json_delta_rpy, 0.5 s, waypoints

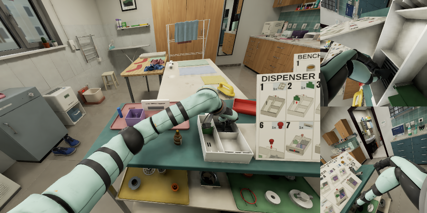R 297 -469 292, 84 39 -38, 42 -91 -1, 81, tips 13 -10 103, 18 89 104, 3 90 105. L 669 -17 58, 44 8 -90, -26 97 -3, 4, tips 13 -30 105, 20 -46 106, 6 -46 106. Base. Head 25 21. Camera 207 38 436, 73 40 -55, 42 -90 -11

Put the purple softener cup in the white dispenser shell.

{"right": {"position": {"x": 0.2, "y": -0.1, "z": -0.1}, "rotation": {"roll": -0.3, "pitch": 0.1, "yaw": 0.0}}, "left": {"position": {"x": 0.2, "y": 0.2, "z": -0.4}, "grip": 0.18, "thumb": {"thumb_x": -0.1, "thumb_y": 4.4, "thumb_z": 0.0}, "index": {"index_x": -0.5, "index_y": -6.6, "index_z": -0.1}, "middle": {"middle_x": -0.1, "middle_y": -6.7, "middle_z": -0.1}}, "base": {"forward": -0.2, "left": -0.8, "turn_left": 0.0}, "head": {"pan": -0.1, "tilt": 0.0}}
